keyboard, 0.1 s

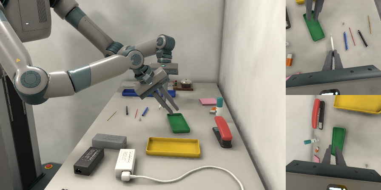R 112 388 974, 59 79 13, -80 60 0, 15. L 81 408 1143, -7 93 -35, -98 0 20, 8. Camera 454, 0 32 95, 100 2 0

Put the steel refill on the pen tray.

L> d9 r1 s12 i1 q3 x8
